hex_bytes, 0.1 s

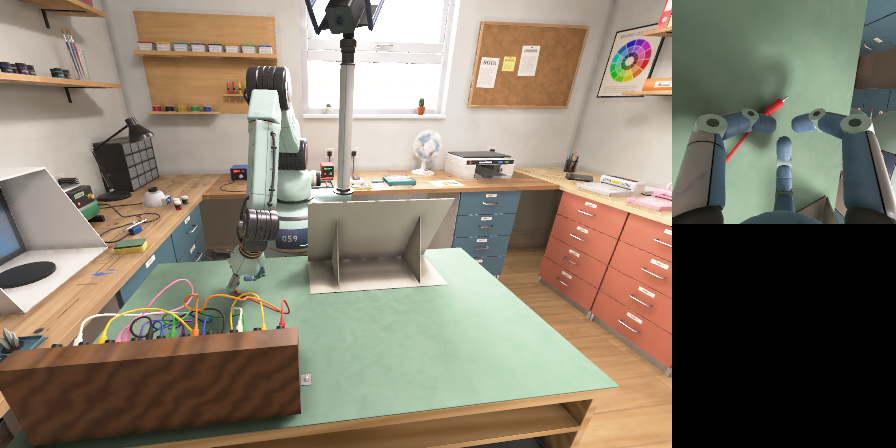R -272 474 743, -40 83 39, 30 -29 91, 20, tips 0 -18 132, 16 9 133, -15 9 133. Base. Camera 1339, 0 38 93, 100 -1 0

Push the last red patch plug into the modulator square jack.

8057D0858800800800DC1800800800800800800800800800800800800
